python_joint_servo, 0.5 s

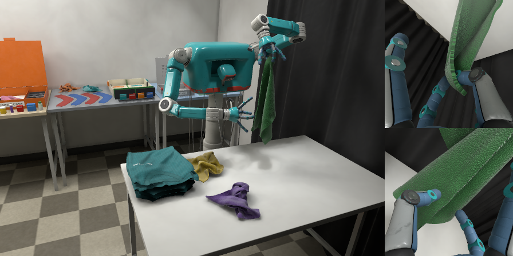R joints 23 24 -34 94 109 -37 16, 459 -6 1096, 26 97 -3, 97 -26 0, 34, tips 0 -24 123, 96 0 109, 0 23 123, -95 0 109. L joints 111 40 -68 100 82 -101 82, 473 74 1386, 56 10 -82, -83 3 -56, 0, tips 0 8 120, 75 0 122, 0 -4 119, -75 0 122. Torso joints 626. Base. Camera 1690 -830 1615, -86 34 -39, 35 93 3
right.servo_j([0.400, 0.421, -0.595, 1.641, 1.900, -0.639, 0.282])
right.gripper.move(0.034)
right.move_thumb(0.000, -0.024, 0.123)
right.move_index(0.096, 0.000, 0.109)
right.move_middle(0.000, 0.023, 0.123)
right.move_ring(-0.095, 0.000, 0.109)
left.servo_j([1.935, 0.704, -1.178, 1.752, 1.438, -1.759, 1.424])
left.gripper.move(0.000)
left.move_thumb(0.000, 0.008, 0.120)
left.move_index(0.075, 0.000, 0.122)
left.move_middle(0.000, -0.004, 0.119)
left.move_ring(-0.075, 0.000, 0.122)
torso.move(0.626)
base.move(0.000, 0.000, 0.000)

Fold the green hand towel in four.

right.gripper.move(0.047)
right.move_thumb(0.000, -0.032, 0.123)
right.move_index(0.096, 0.000, 0.108)
right.move_middle(0.000, 0.032, 0.123)
right.move_ring(-0.097, 0.000, 0.108)
left.servo_j([1.936, 0.704, -1.178, 1.750, 1.438, -1.759, 1.423])
left.move_thumb(0.000, -0.009, 0.108)
left.move_index(0.076, 0.000, 0.122)
left.move_middle(0.000, 0.020, 0.100)
